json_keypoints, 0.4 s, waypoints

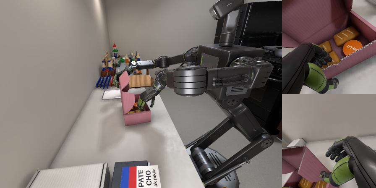R 592 -154 991, -10 91 -41, 99 13 5, 38, tips 15 20 124, 21 73 125, 4 73 125, -12 73 122, -28 74 109. L 447 3 891, 1 -14 -99, -99 -12 0, 44, tips 15 -17 124, 21 -76 125, 4 -76 125, -13 -76 121, -27 -79 109. Base. Camera 518 688 1312, -6 -90 -44, -99 9 -5
{"right": {"points": [603.1, -263.2, 1040.8, 563.0, -158.2, 989.8, 620.1, -150.7, 992.9], "thumb": [15.1, 20.3, 124.0], "index": [21.2, 72.8, 125.2], "middle": [4.3, 73.1, 124.8], "ring": [-12.4, 72.8, 121.9], "little": [-27.6, 74.4, 109.4]}, "left": {"points": [445.2, 19.1, 1010.0, 414.6, -1.0, 891.3, 478.6, 6.7, 891.0], "thumb": [15.0, -16.8, 123.9], "index": [21.1, -76.3, 125.4], "middle": [3.6, -76.2, 124.9], "ring": [-12.5, -76.0, 121.5], "little": [-27.5, -79.1, 108.9]}, "base": [0.0, 0.0, 0.000]}

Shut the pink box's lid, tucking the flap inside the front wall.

{"right": {"points": [603.5, -274.3, 1040.6, 564.2, -169.3, 989.3, 619.9, -162.1, 992.4], "thumb": [15.0, 20.6, 123.9], "index": [21.2, 72.6, 125.1], "middle": [4.3, 73.6, 124.6], "ring": [-12.3, 73.1, 121.4], "little": [-27.7, 74.3, 109.4]}, "left": {"points": [445.3, 19.5, 1010.0, 414.6, -0.6, 891.3, 478.7, 7.1, 891.0], "thumb": [15.3, -16.7, 124.1], "index": [20.6, -76.0, 125.6], "middle": [3.6, -75.8, 124.9], "ring": [-12.6, -76.6, 121.4], "little": [-27.5, -79.4, 108.8]}, "base": [-0.2, 0.1, 0.000]}
